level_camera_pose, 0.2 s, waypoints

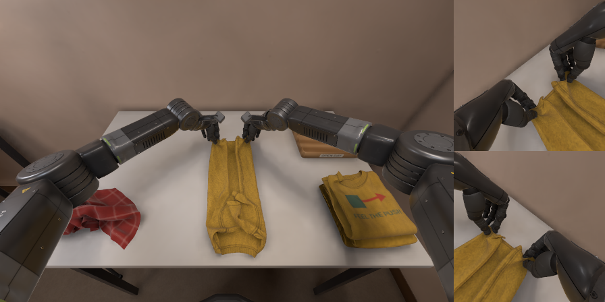R 76 502 548, -21 98 0, -26 -6 96, 0, tips 15 40 124, 22 52 126, 2 49 125, -13 47 122, -28 49 109. L -43 502 547, 21 98 0, -26 5 -96, 0, tips 16 -36 125, 21 -51 126, 6 -52 126, -13 -47 122, -28 -49 109. Base. Head 0 42. Camera 1349, 0 72 69, 100 0 0
R519625387479598500474494596000t500500500i500500500m500500500r500500500l500500500 L489625387521598500474505404000t500500500i500500500m500500500r500500500l500500500 B500500500 E500500

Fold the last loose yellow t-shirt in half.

R519624386t506540476i497475487m503490494r500501499 L489624386522598500474506404000t505456475i497525487m499513493 E499500
